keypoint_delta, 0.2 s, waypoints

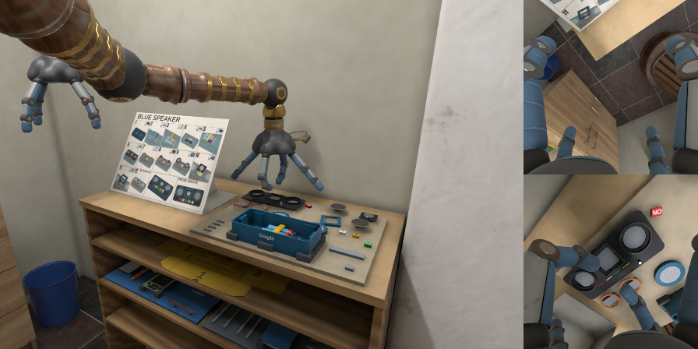R 42 310 888, 3 100 -2, -45 -1 -89, 49, tips 0 -34 164, 146 0 157, 0 35 164, -146 0 158. L -567 112 874, 0 100 0, 95 0 -30, 195, tips 0 110 179, 110 0 179, 0 -110 179, -110 0 179. Camera 373, 0 29 96, 100 -1 0

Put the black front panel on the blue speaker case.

R500517507504499505495501500t500500500i500500500m500500500r501500501 L500500500
